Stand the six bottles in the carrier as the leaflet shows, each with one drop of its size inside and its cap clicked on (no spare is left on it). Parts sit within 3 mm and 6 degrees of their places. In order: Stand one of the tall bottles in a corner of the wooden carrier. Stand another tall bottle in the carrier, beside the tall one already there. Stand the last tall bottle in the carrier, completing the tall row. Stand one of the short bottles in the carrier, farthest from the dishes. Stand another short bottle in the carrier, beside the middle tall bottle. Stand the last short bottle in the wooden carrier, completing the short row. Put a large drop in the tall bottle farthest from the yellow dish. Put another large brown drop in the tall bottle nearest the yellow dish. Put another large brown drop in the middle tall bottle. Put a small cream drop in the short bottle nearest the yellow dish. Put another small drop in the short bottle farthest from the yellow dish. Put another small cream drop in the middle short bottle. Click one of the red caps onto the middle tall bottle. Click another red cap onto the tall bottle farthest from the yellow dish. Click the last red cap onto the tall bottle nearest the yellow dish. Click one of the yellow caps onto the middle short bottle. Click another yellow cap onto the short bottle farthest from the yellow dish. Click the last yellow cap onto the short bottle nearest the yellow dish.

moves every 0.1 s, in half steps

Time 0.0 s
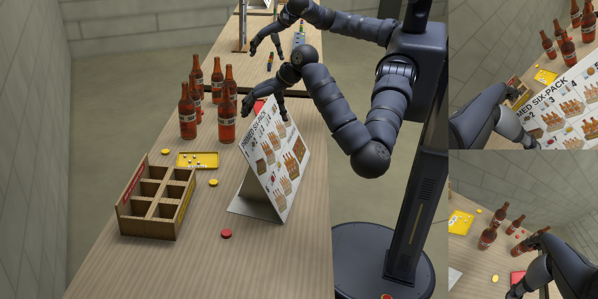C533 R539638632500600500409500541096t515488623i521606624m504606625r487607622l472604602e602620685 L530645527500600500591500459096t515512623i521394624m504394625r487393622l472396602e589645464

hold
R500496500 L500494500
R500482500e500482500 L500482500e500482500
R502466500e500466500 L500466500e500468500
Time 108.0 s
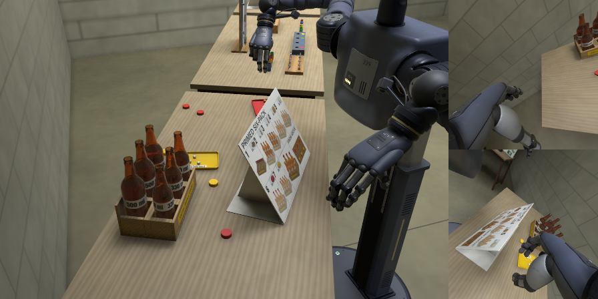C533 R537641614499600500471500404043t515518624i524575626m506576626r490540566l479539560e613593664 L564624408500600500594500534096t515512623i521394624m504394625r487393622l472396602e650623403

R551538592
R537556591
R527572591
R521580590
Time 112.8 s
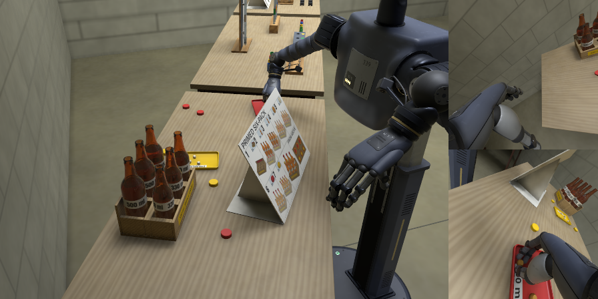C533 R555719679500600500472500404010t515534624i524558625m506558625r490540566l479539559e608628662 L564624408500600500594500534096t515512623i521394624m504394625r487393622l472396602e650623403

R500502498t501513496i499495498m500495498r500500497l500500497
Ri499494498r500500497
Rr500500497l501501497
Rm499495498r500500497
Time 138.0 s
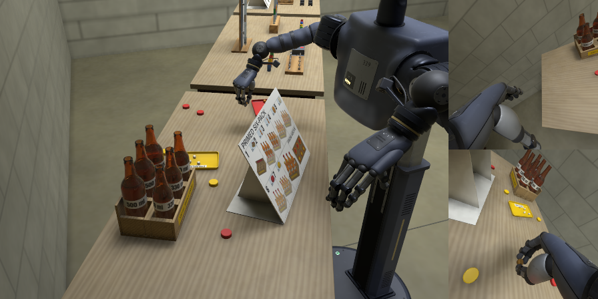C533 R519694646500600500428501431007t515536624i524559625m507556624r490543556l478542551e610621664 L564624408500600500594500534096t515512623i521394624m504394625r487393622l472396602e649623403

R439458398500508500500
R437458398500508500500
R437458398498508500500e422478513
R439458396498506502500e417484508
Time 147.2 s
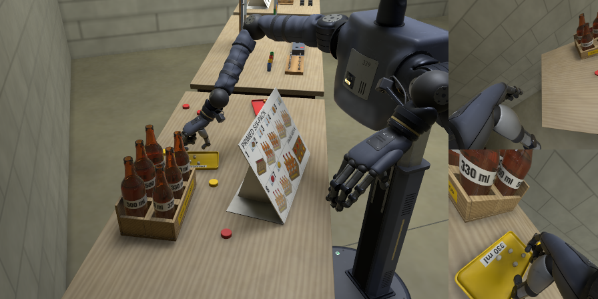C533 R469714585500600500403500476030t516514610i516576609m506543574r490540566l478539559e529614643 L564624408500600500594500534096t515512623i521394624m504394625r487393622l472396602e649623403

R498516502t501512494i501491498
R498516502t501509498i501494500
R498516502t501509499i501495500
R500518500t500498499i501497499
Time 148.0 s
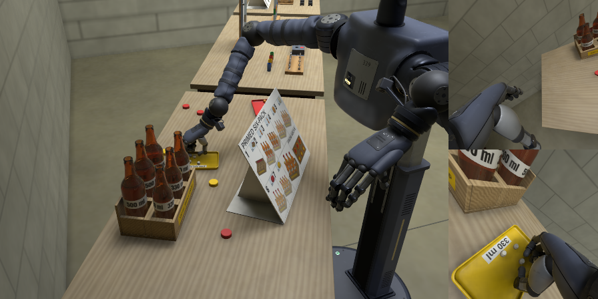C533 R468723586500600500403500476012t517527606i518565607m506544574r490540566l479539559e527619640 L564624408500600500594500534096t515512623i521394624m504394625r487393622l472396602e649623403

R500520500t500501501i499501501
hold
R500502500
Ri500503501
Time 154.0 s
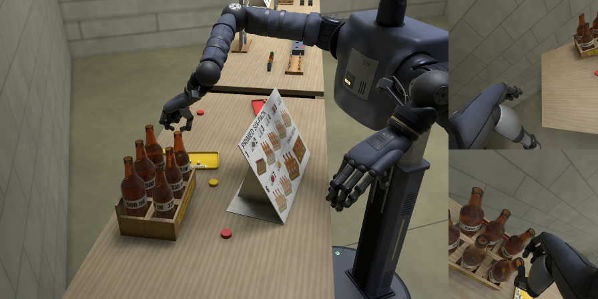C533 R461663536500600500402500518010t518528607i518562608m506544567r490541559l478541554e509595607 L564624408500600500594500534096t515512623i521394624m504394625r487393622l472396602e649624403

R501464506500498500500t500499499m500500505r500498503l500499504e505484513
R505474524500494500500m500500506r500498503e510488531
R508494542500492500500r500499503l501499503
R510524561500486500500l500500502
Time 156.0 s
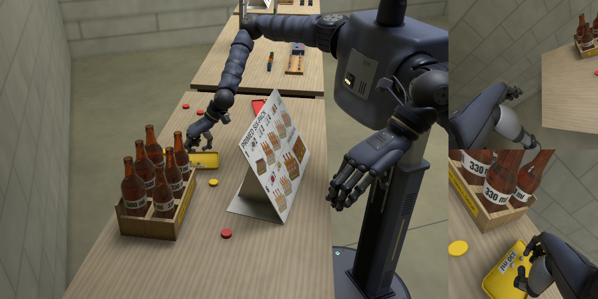C533 R474709574500600500403500477012t518528606i517566608m506544574r490540566l478539559e526613639 L564624408500600500594500534096t515512623i521394624m504394625r487393622l472396602e649623403

hold
R500498498
hold
hold
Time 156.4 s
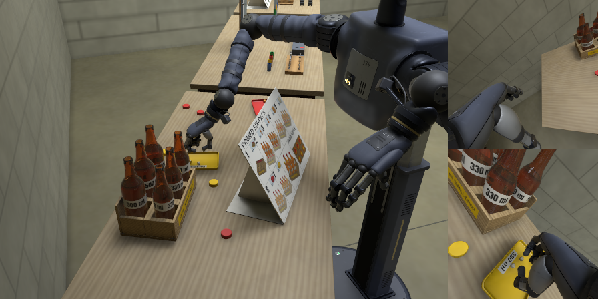C533 R474709574500600500403500477012t518528606i517566608m506544574r490540566l478539559e526613639 L564624408500600500594500534096t515512623i521394624m504394625r487393622l472396602e649623403

hold
R500512502
R497526504
R495542503
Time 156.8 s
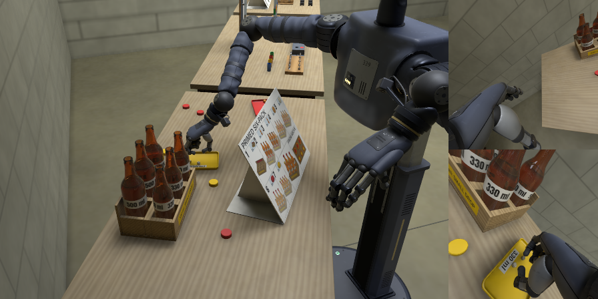C533 R474712574500600500403500477012t518528606i517566608m506544574r490540566l478539559e525614638 L564624408500600500594500534096t515512623i521394624m504394625r487393622l472396602e649624403

R495552505
R497550504
R499542504
R500530500e493512486
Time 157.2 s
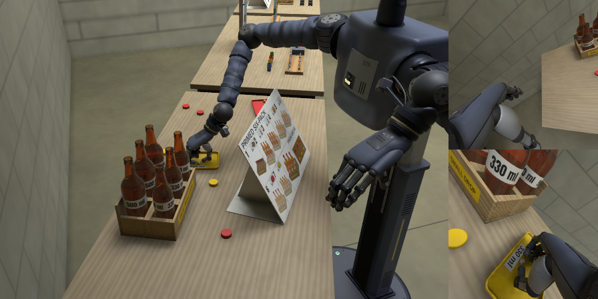C533 R473723575501600500403501477012t518528606i517566608m506544574r490540566l478539559e524621635 L564624408500600500594500534096t515512623i521394624m504394625r487393622l472396602e649624403

R500518500500500502500
R500508500
hold
hold
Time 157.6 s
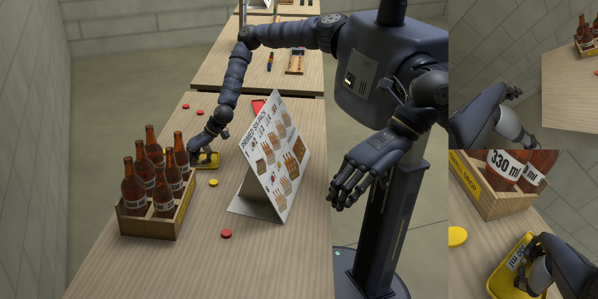C533 R473724575499600500403499477012t518528606i518565607m506544574r490540566l478539559e523621634 L564624408500600500594500534096t515512623i521394624m504394625r487393622l472396602e649623403

hold
Rt500505500i500495500
R502502500
hold
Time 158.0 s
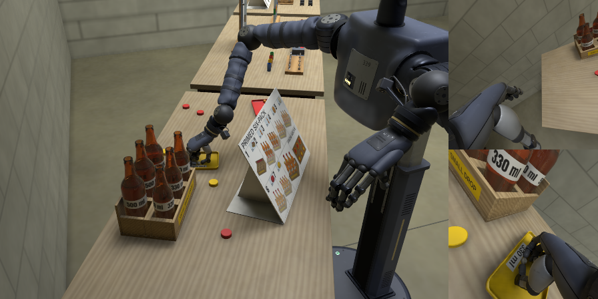C533 R473724575500600500403500477005t517532606i518561607m506544574r490540566l478539559e523621634 L564624408500600500594500534096t515512623i521394624m504394625r487393622l472396602e649624403

Ri500496501
Rt500501500i500496501
Rt500502500i501495500
Rt500499500i500499500
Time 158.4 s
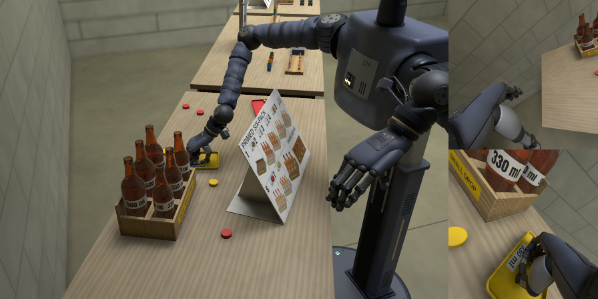C533 R473724575499600500403499477003t517533607i518558608m506544574r490540566l478539559e523621634 L564624408500600500594500534096t515512623i521394624m504394625r487393622l472396602e649624403

Rt500502498i500498498m500500499r500500499l501500499
Rt501504497i501496497m500500497r500500497l501500497
Rt501505497
R500500500t501505498i501495498m500500497r500500497l501500497
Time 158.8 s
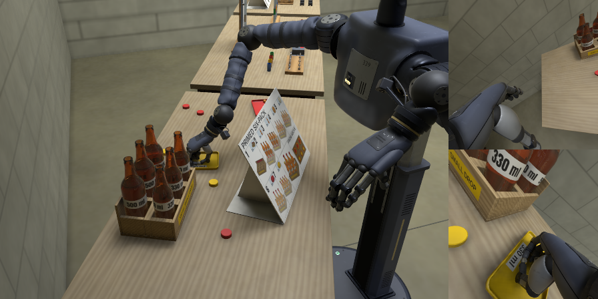C533 R473724575500600500403500477002t518534605i519558606m506544571r490540564l479539557e523621634 L564624408500600500594500534096t515512623i521394624m504394625r487393622l472396602e649624403

R500494500m500500497r500500497
R500484500m500500497l500500498
R500466500t500505498m500500497r499500497l500500498
R498450498
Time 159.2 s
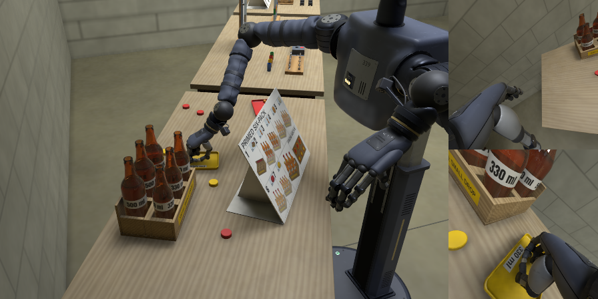C533 R473719575500600500403500477001t518535605i519557607m507544567r490540560l479539554e524619636 L563624408500600500594500534096t515512623i521394624m504394625r487393622l472396602e649623403

R496432491i501494498m500500497r500501497l500501498
R494420480500502500500
R488410467500504500500m500500497r500501498l500501498e494454501
R484404456500504498500e486454489
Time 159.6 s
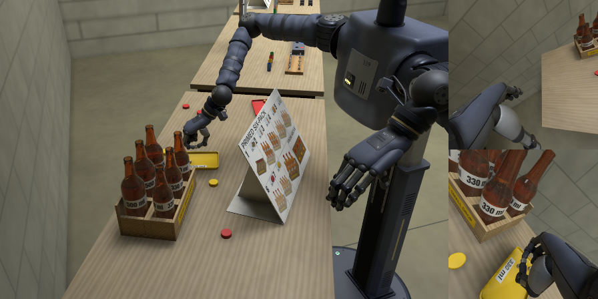C533 R471700569499600500402499479001t518535606i519557608m507544564r490541557l479541552e524611638 L564624408500600500594500534096t515512623i521394624m504394625r487393622l472396602e649623403

R483398452500504498500e485456485
R484398450500506500500m500501499r500501499l500501499e483460482
R482396449500506500500e482458476 Le500500500
R482398449500506498500e481456472
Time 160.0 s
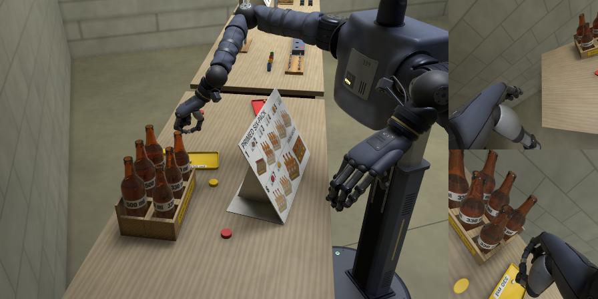C533 R467677558500600499401500483002t518535606i519557608m507545563r490542556l478542551e521601634 L564624408500600500594500534096t515512623i521394624m504394625r487393622l472396602e649623403

R482398447502506500500r499501499e479456463
R482402445502506500500e478456457
R482416437500504500500e476462448
R482432425500504500500e472466435
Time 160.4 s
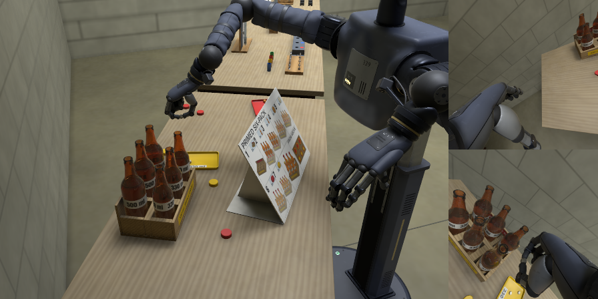C533 R463657545500600500401500487002t518535606i519557608m507545563r490543556l478542551e516592625 L564624408500600500594500534096t515512623i521394624m504394625r487393622l472396602e649624403

R484454409500506500500
R484474395500506500500
R484490389500506500500
R482496386500506500500e477496383
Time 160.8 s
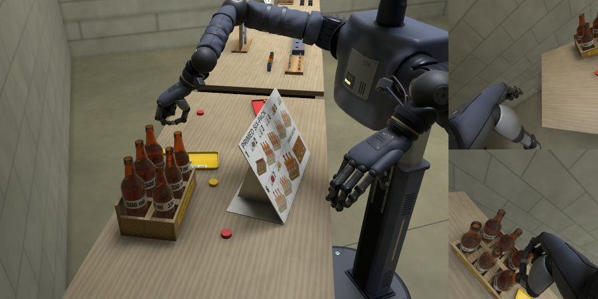C533 R459652522500600500400500492002t518535606i519557608m507545563r490543556l478542551e509589603 L564624408500600500594500534096t515512623i521394624m504394625r487393622l472396602e649623403

R480498386500506500500e485500381
R482500388500506502500e494510380
R484502399500504502500e502514390
R485500413498504502500e507514404
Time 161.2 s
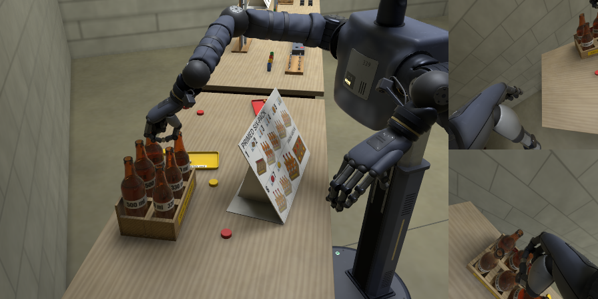C533 R455652498501600501400501496002t518535606i519557608m507545563r490543556l478542551e507590577 L564624408500600500594500534096t515512623i521394624m504394625r487393622l472396602e649624403

R488500440
R493500466500502502500
R496500487
hold
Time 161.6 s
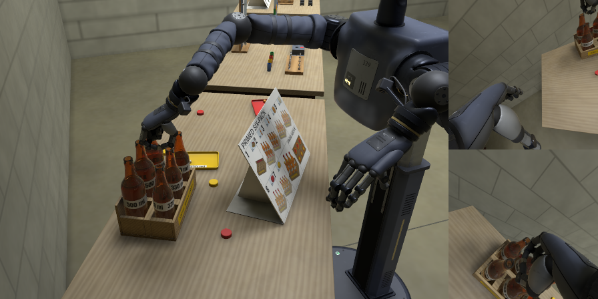C533 R454652491500600500400500497002t518535606i519557608m507545563r490543556l478542551e509592566 L564624408500600500594500534096t515512623i521394624m504394625r487393622l472396602e649624403

hold
hold
hold
hold
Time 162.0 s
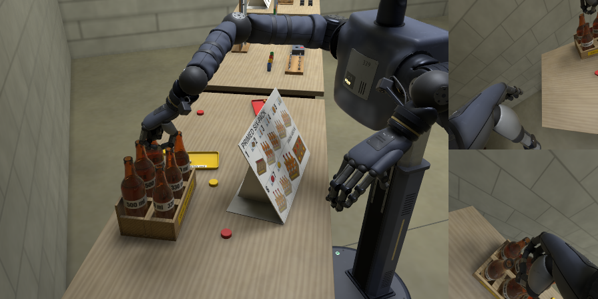C533 R454652491500600500400500497002t518535606i519557608m507545563r490543556l478542551e509592567 L564624408500600500594500534096t515512623i521394624m504394625r487393622l472396602e649624403

R498510500
R496522497
R495536495
R495544493
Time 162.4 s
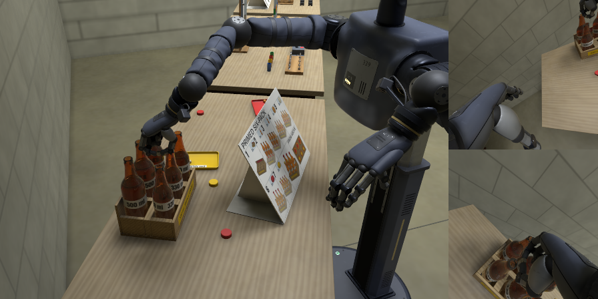C533 R453658490500600500400500497002t518535606i519557608m507545563r490543556l478542551e509595565 L564624408500600500594500534096t515512623i521394624m504394625r487393622l472396602e649624403

R497544495
R496534497t502505499i501494497
R498522498
R502514500
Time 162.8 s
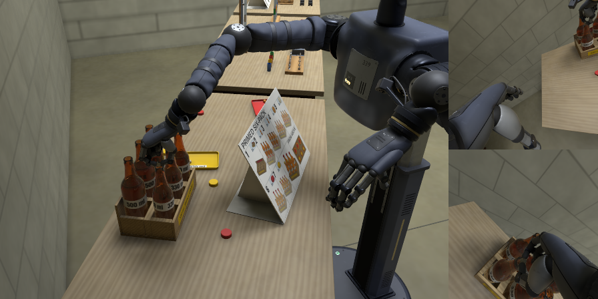C533 R452665489500600500400500497002t519534606i519557608m507545563r490543556l478542551e509600563 L564624408500600500594500534096t515512623i521394624m504394625r487393622l472396602e649624403

R502506500
hold
hold
R500498500t500503499i500497499
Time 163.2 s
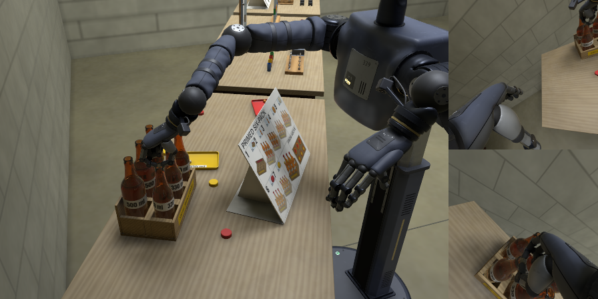C533 R452665489500600500400500497002t519534607i519557608m507545563r490543556l478542551e509600563 L564624408500600500594500534096t515512623i521394624m504394625r487393622l472396602e649624403

Rt499500500i500499500
R500498500t500498500i500501500
R500498500t500497500i500503500
R500492500t501496500i500504499
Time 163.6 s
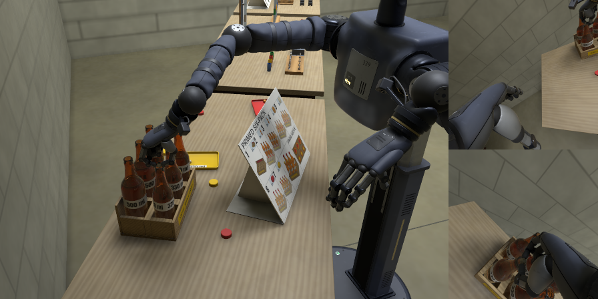C533 R452665489500600500400500497006t519531607i519559608m507545563r490543556l478542551e509600563 L564624408500600500594500534096t515512623i521394624m504394625r487393622l472396602e649624403

R502484502t500495501i499507500m500499503r500499502l500499501
R504470513t499498500m500499507r501497503l501497503e497474514
R507458526500502500500m500498507r500498506l501498505
R512452549500506500500m500500506r500499504
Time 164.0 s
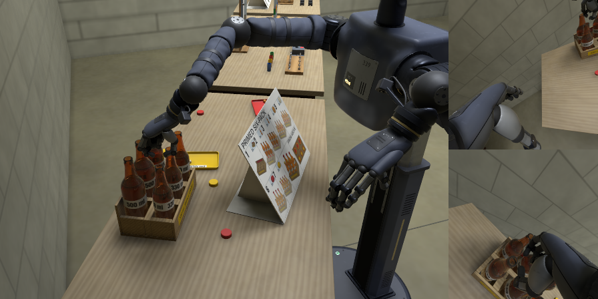C533 R454658493499600500400499498011t518528607i518565608m507543570r490540561l479539555e508595567 L564624408500600500594500534096t515512623i521394624m504394625r487393622l472396602e649624403

R522454574500508500500m500500505l500500502
R525464599500510498500r500500502l500500503
R528474614500512498500r500500502e501468608
R529484620500512498500r500500502l500500503e508474612
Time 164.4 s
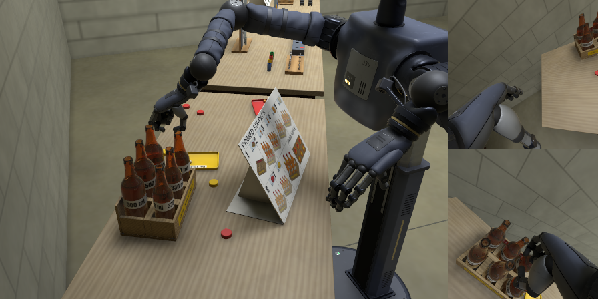C533 R459650515499600500400499506011t518528607i518566608m507543574r490540563l478539558e507588587 L563624408500600500594500534096t515512623i521394624m504394625r487393622l472396602e649624403

R526494622500512498500r500500502e514484611
R523508617500512498500r500500502
R521524608500512498500
R513550597502512498500l501500500
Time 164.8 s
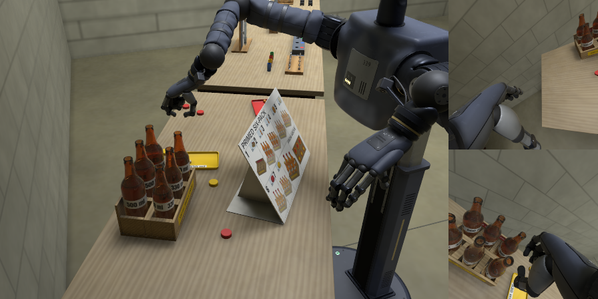C533 R465653540500600499401500516011t518528607i518566608m507543574r490540565l478539559e511587611 L564624408500600500594500534096t515512623i521394624m504394625r487393622l472396602e649624403

R508572583502514498500
R504590572500514500500e511536539
R499602567500512500500e510536533
R499604565500512500500
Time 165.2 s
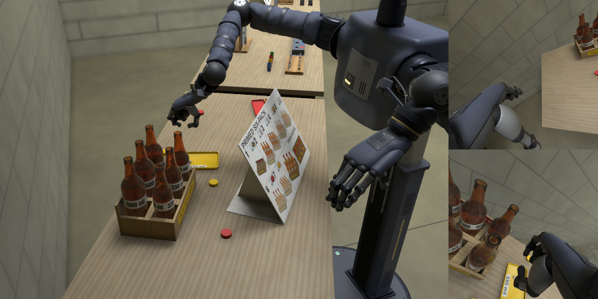C533 R465674556500600500403500525011t518528607i518566608m507543574r490540566l479539559e514595621 L564624408500600500594500534096t515512623i521394624m504394625r487393622l472396602e649624403

R499604565500512500500
R499606565500512500500
R499604565500512500500e507544514
R501594557500510500500e506534509
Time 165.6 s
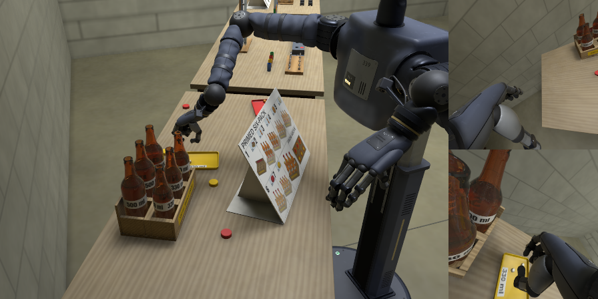C533 R465697570500600500406500534011t518528607i518566608m507543574r490540566l479539559e516606626 L564624408500600500594500534096t515512623i521394624m504394625r487393622l472396602e649624403

R501578547500508500500
R500556531500506500500
R500534518500504502500
R500514508
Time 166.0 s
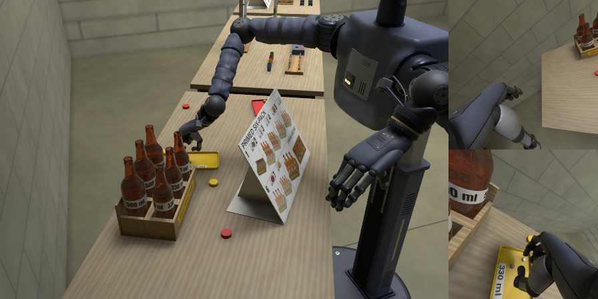C533 R465708577500600500407500538011t518528607i518566608m507543574r490540566l479539559e517612626 L564624408500600500594500534096t515512623i521394624m504394625r487393622l472396602e649624403

hold
hold
R500512500
R500526502
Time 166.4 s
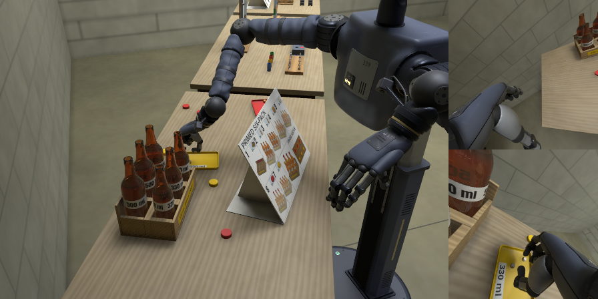C533 R465710577500600500407500537011t518528607i518566608m507543574r490540566l479539559e517613626 L564624408500600500594500534096t515512623i521394624m504394625r487393622l472396602e649624403

R501542504
R501550504e494524480
R500550502
R500542500
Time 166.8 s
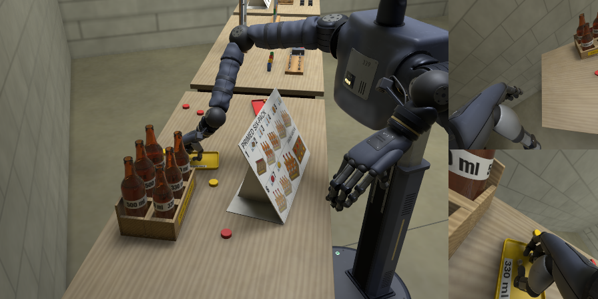C533 R465721578500600500407500538011t518528607i518566608m507543574r490540566l479539559e516618623 L564624408500600500594500534096t515512623i521394624m504394625r487393622l472396602e649624403

R500530500
R500518500
hold
R502504500
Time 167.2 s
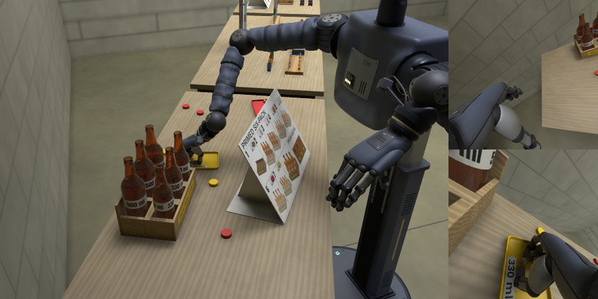C533 R465724578500600500407500538011t518528607i518565608m507543574r490540566l479539559e515621621 L564624408500600500594500534096t515512623i521394624m504394625r487393622l472396602e649624403

hold
hold
R502502500t500505500i500495501
hold
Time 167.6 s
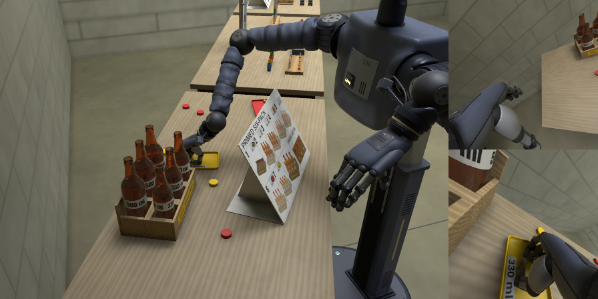C533 R465724577499600499407500538007t518531607i518563608m507543574r490540566l479539559e516621621 L564624408500600500594500534096t515512623i521394624m504394625r487393622l472396602e649624403

Ri501495500
Ri501495500
Rt500501500i501495500
Rt500498500i499500500
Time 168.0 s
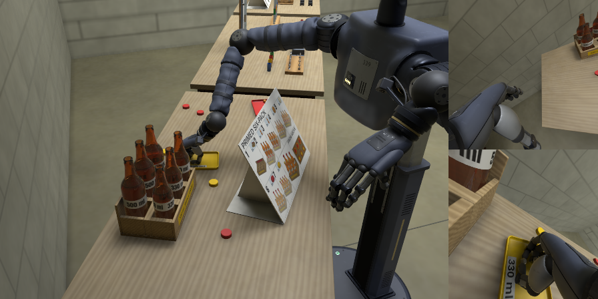C533 R465724577499600499407500538003t518533607i519558608m507543574r490540566l479539559e516621621 L564624408500600500594500534096t515512623i521394624m504394625r487393622l472396602e649624403

Rt500500499i500499499
Rt500503497i500497498m500500497r500500498l500500498
Rt501505497i501496498r500500497
Rm500500497r500500497l501500497
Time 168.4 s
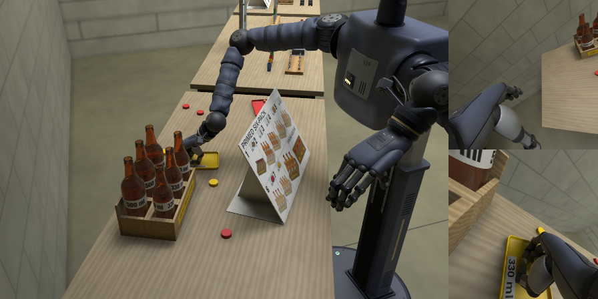C533 R465724578500600500407500538002t518534605i519558607m507543571r490540564l479539558e516621621 L564624408500600500594500534096t515512623i521394624m504394625r487393622l472396602e649624403

R500498500t501505499i501494498m500500497r500500497
R500492500t500504499m500500497r500500497l501501498
R498482500t500505499m500500497r500500497l500500498
R498462498t500505498m500500497r500500497l500500498
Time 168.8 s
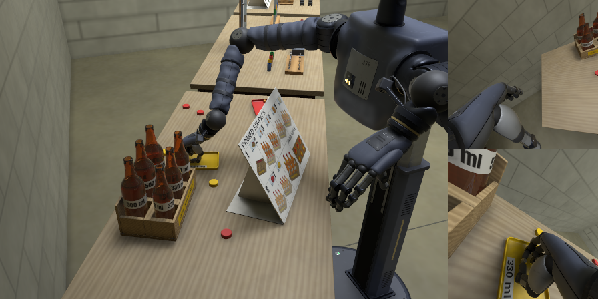C533 R465721577500600500407500537001t518534606i519557607m507543567r490540560l479540555e516620622 L563624408500600500594500534096t515512623i521394624m504394625r487393622l472396602e649624403

R499444494e500468512
R499422484m500500497r500501498l500501498e498452512
R497406473
R495396464
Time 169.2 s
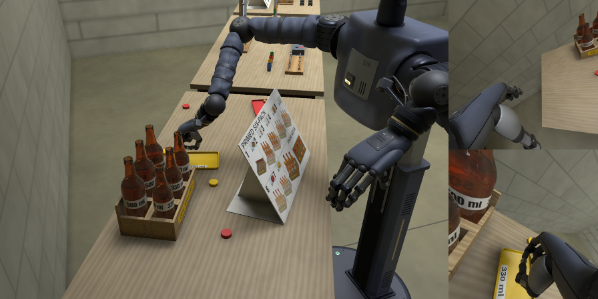C533 R464703573499600499407500538001t518534606i519557607m507543564r490540558l479540552e516611625 L564624408500600500594500534096t515512623i521394624m504394625r487393622l472396602e649624403

R497390456m500501499r500501499l500501499
R497388454e494448491 Le502500500
R495388456e491446482
R495388454502502498500m500501499r499501499l500501499e492452480
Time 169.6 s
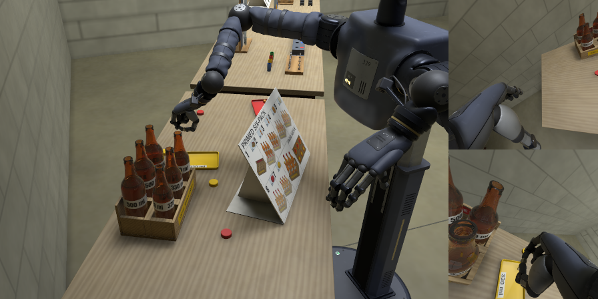C533 R463678563499600500408500538002t518534606i519557607m507544563r490541557l478541552e515600624 L564624408500600500594500534096t515512623i521394624m504394625r487393622l472396602e650623403

R495390452e491454474
R494398448e490454467
R494410440e488458459
R491434423e482470439
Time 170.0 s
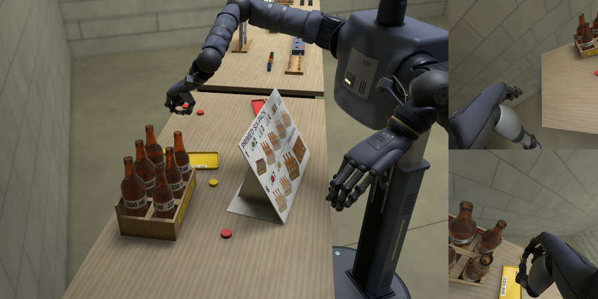C533 R462656550500600500408500539002t518534606i519557607m507545562r490542556l478542551e513590617 L564624408500600500594500534096t515512623i521394624m504394625r487393622l472396602e649623403

R490458406e476480416
R487480391e476488397
R487492383
R489498392
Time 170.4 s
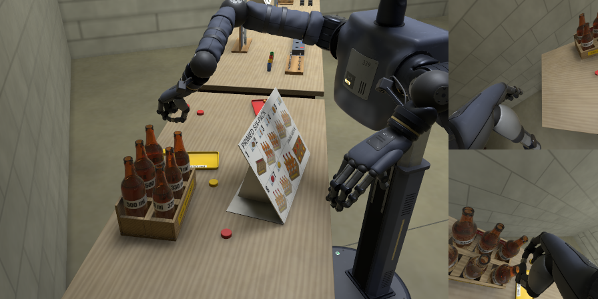C533 R460652526500600501408500539002t518534606i519557607m507545562r490542556l478542551e508588595 L563624408500600500594500534096t515512623i521394624m504394625r487393622l472396602e649623403

R490498410
R494500438
R497500465
R499498485
